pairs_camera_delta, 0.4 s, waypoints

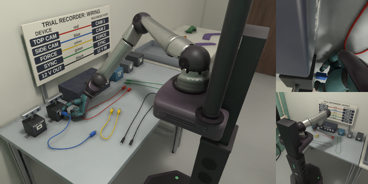R -365 103 1046, -86 33 -38, 16 89 42, 13, tips 15 27 124, 15 67 125, 7 43 72, -10 40 64, -22 39 58. Base. Camera 1502, 3 -84 -54

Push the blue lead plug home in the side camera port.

position x=+21 y=+12 z=-13 rotation rx=+28.4 ry=+4.1 rz=-10.5 grip=-1 thumb thumb_x=+0 thumb_y=+0 thumb_z=+0 index index_x=+0 index_y=+0 index_z=+0 middle middle_x=+0 middle_y=+0 middle_z=+3 ring ring_x=+0 ring_y=+0 ring_z=+1 little little_x=+0 little_y=+0 little_z=+1 | base forward=+0 left=+0 turn_left=+0.0
